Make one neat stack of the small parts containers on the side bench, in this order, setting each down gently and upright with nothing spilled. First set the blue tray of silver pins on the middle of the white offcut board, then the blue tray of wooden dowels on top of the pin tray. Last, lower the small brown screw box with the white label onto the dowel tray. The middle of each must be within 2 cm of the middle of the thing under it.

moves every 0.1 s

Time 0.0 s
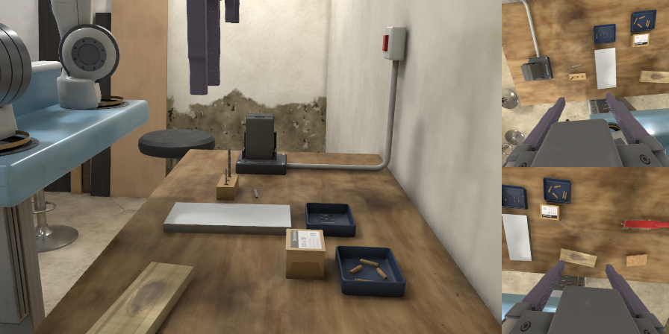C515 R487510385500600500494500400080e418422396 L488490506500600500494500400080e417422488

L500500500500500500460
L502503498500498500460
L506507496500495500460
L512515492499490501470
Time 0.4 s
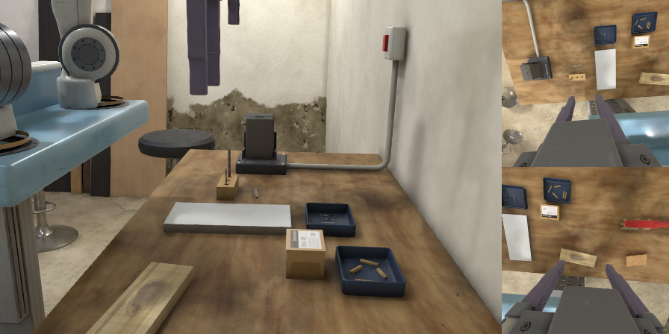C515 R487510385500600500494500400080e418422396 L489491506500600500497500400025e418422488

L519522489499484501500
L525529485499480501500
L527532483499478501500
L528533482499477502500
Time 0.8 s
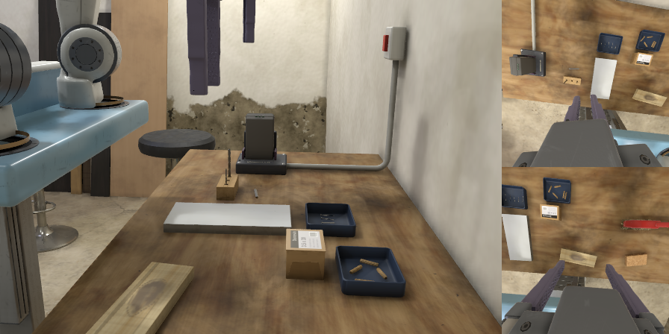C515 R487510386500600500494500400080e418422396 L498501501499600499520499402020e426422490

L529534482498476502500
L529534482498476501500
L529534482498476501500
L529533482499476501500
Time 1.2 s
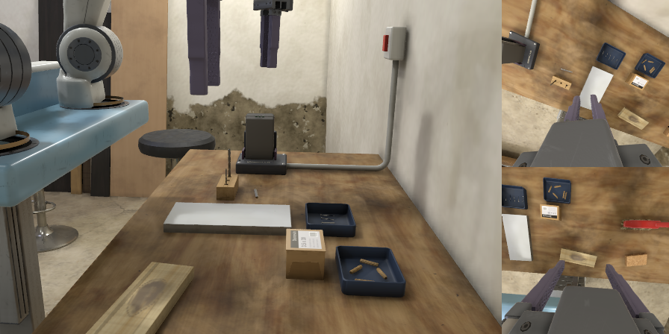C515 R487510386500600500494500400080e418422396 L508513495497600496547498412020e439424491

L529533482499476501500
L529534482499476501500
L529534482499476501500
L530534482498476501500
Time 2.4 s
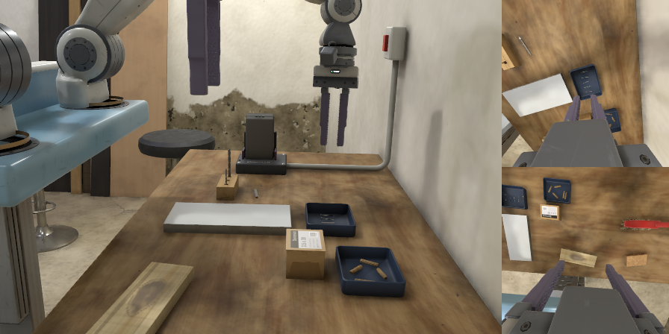C515 R487510385500600500494500400080e418422396 L539548476498599489598500478020e477444486

L527544484499482501500
L523550486499487500500
L519552488500492500500
L513546492
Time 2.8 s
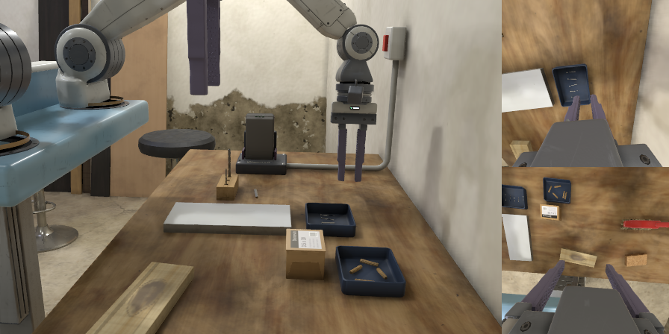C515 R487510386500600500494500400080e418422396 L547565472498599488600501493020e487457484

L509536495
L506522497
hold
L501504499
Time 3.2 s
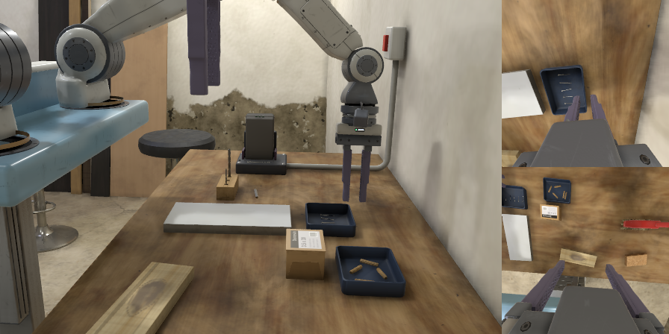C515 R487510386500600500494500400080e418422396 L549573471499599488600501493020e492464483

hold
hold
hold
L499505501500499500500
L499511501
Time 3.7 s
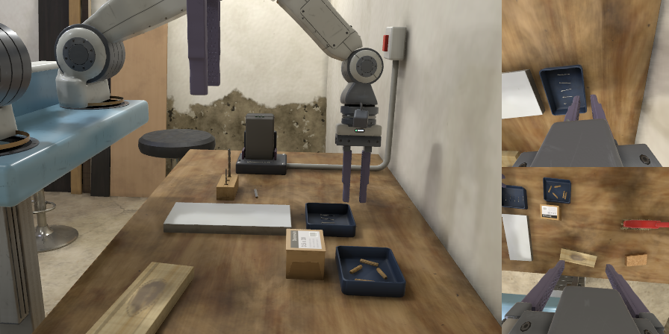C515 R487510385500600500494500400080e418422396 L549573471499599488600500493020e492464483

L498519501499499500500
L499523501
L499521501
L500516501
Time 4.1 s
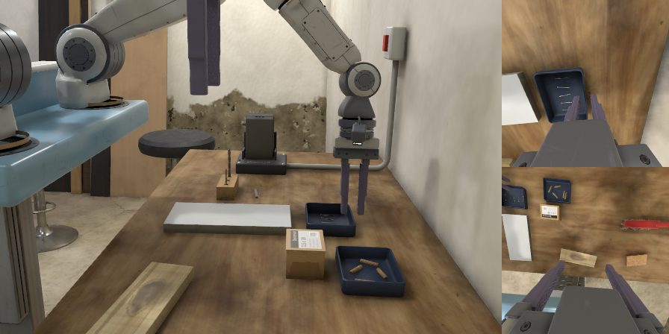C515 R487510386500600500494500400080e418422396 L548579471499599487600500494020e494468483

L500509500
hold
hold
hold
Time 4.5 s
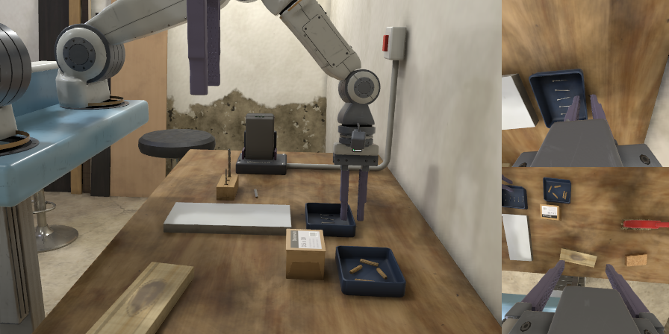C515 R487510386500600500494500400080e418422396 L548582471499599487600500494020e495469483

L500500500500500500480
hold
hold
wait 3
L499491500
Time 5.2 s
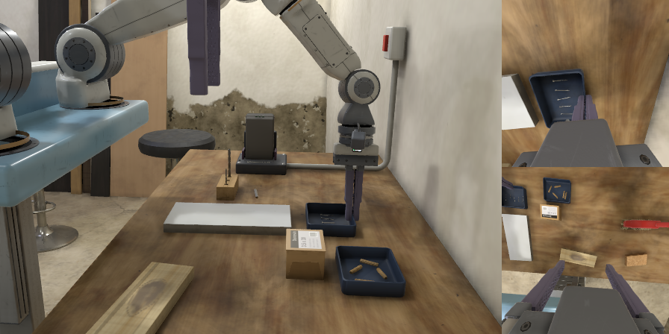C515 R487510385500600500494500400080e418422396 L548582471499599487600500494002e495469483

L499482500
L497471500500502500500
L493467499500505500500
L487473498500509500500
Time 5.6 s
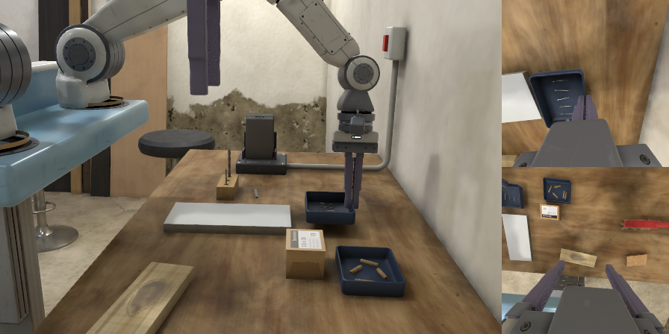C515 R487510386500600500494500400080e418422396 L547575471499599487600500492002e492464483

L480482497500514500500
L474492497500519500500
L470497496500522500500
L467498496500524501500
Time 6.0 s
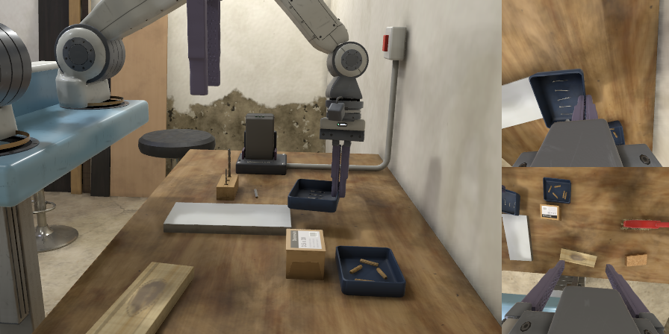C515 R487510386500600500494500400080e418422396 L539570470497599488596499472002e488457483

L467499495500525501500
L467499496500525501500
L467499496500525500500
L466499496500525500500
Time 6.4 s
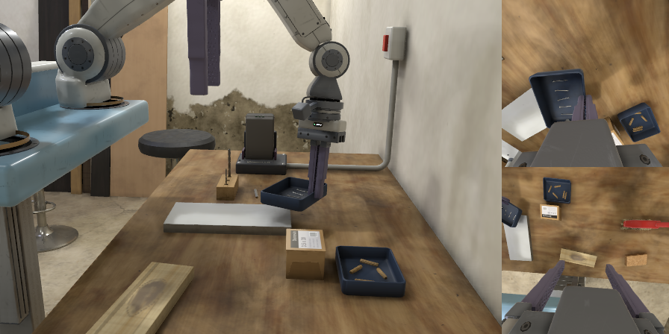C515 R487510386500600500494500400080e418422396 L528570468493599489584500445002e484452481

L466499496500525500500
L466499496500524501500
L467499496500524501500
L467499496500525501500
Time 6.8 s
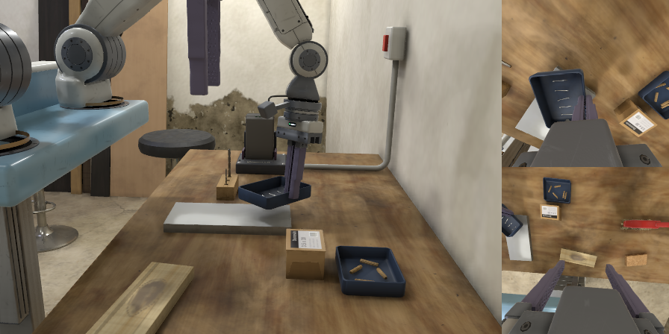C515 R487510386500600500494500400080e418422396 L516570467490599492564500423002e479448479

L467499497500525500500
L466499497500525500500
L466499496500524500500
L467499496500524500500
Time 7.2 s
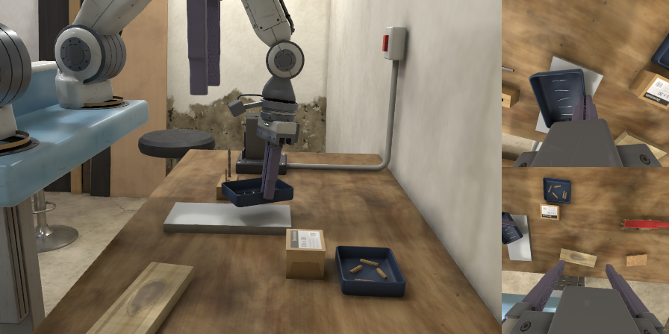C515 R487510386500600500494500400080e418422396 L505569465489599495539500408002e475444477

L468499496500524500500
L468499497500524501500
L469500497500523501500
L474504497500519501500
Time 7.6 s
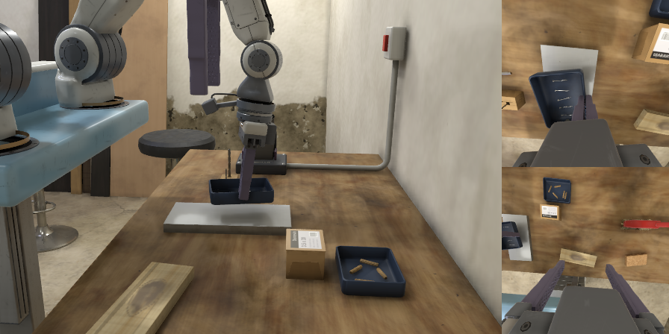C515 R487510385500600500494500400080e418422396 L494569464487599498511500401002e470441474

L481508498500515500500
L488514499500509500500
L493517500500505500500
L497513500
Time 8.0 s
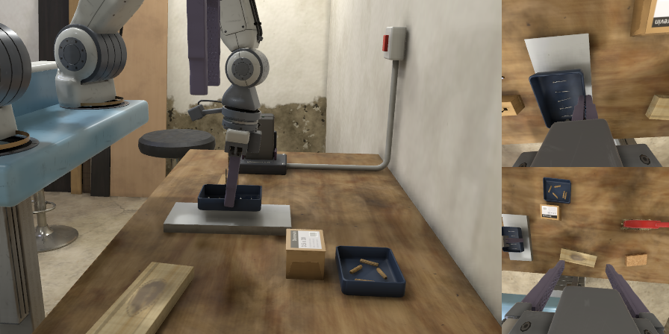C515 R487510386500600500494500400080e418422396 L488573463487599500497500400002e471442471

hold
hold
hold
L501504500
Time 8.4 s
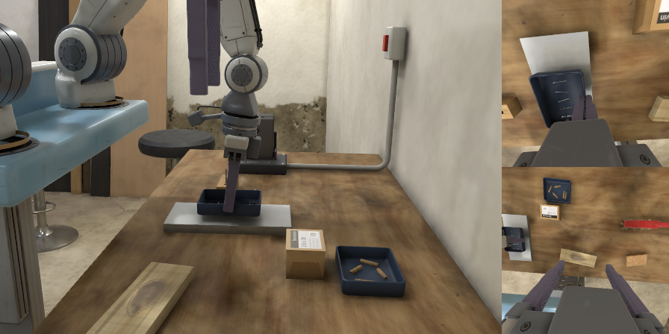C515 R487510386500600500494500400080e418422396 L488575463487599500496500400002e472443471

L501507501501500499500
L501508501
L501506501
L500503500
